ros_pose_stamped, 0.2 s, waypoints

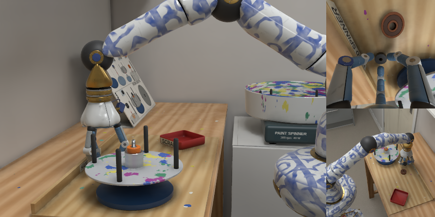R 636 10 35, 0 1 -100, -61 79 1, 34, tips 0 -26 145, 21 12 144, -21 12 144. Camera 436 918 351, 6 -98 -20, -100 -5 -2
pose: {position: {x: 0.6360, y: 0.0099, z: 0.0350}, orientation: {x: 0.323, y: -0.946, z: -0.005, w: 0.000}}
gripper: {position: 0.0338}
thumb: {thumb_x: 0.0000, thumb_y: -0.0261, thumb_z: 0.1446}
index: {index_x: 0.0214, index_y: 0.0124, index_z: 0.1441}
middle: {middle_x: -0.0205, middle_y: 0.0122, middle_z: 0.1438}

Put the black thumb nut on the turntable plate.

pose: {position: {x: 0.6351, y: 0.0098, z: 0.0253}, orientation: {x: 0.323, y: -0.946, z: -0.005, w: -0.001}}
gripper: {position: 0.0450}
thumb: {thumb_x: 0.0000, thumb_y: -0.0308, thumb_z: 0.1465}
index: {index_x: 0.0267, index_y: 0.0154, index_z: 0.1464}
middle: {middle_x: -0.0269, middle_y: 0.0157, middle_z: 0.1461}
